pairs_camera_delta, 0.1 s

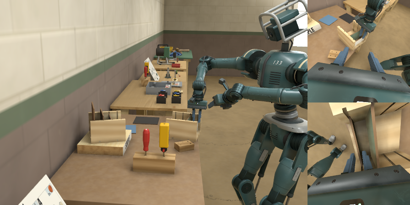R 256 106 1907, -4 99 17, -96 -9 28, 22. L 319 15 1630, -30 31 90, 94 -7 34, 60. Base. Camera 680, 1 -97 -25

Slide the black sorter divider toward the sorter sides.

R: position x=+0 y=-46 z=-12 rotation rx=+0.1 ry=+0.0 rz=-0.1 | L: position x=+0 y=+0 z=+0 | base forward=+0 left=+0 turn_left=+0.0
